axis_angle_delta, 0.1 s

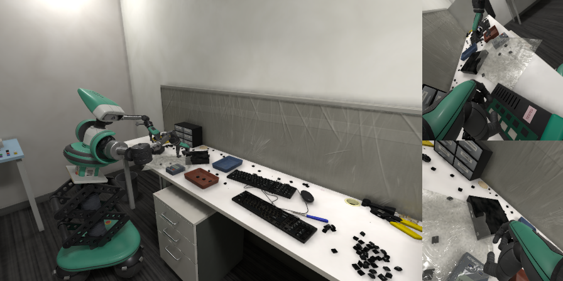R 551 -289 87, 1 1 -100, 99 14 1, 10, tips 18 29 107, 17 65 108, 7 43 74, -10 40 66, -22 39 59. L 547 135 84, 0 0 -100, -24 97 0, 9, tips 17 -29 106, 18 -64 108, 7 -43 74, -10 -40 66, -21 -39 60. Base. Camera -221 -1512 702, 61 72 -33, 76 -65 -1

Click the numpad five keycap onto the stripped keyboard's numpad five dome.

right position: 0.0 0.2 0.0; rotation: -0.99 0.13 -0.02 0.2; thumb: -0.1 0.0 0.0; index: 0.0 -0.1 0.0; middle: 0.0 0.0 0.0; ring: 0.0 0.0 0.0; little: 0.0 0.0 0.0
left position: 0.0 0.2 -0.1; rotation: -0.99 0.15 0.06 0.2; gripper: 0.9; thumb: 0.0 0.0 0.0; index: -0.1 0.0 0.0; middle: 0.0 0.0 0.0; ring: 0.0 0.0 0.0; little: 0.0 0.0 0.0
base: 0.3 5.0 -0.2
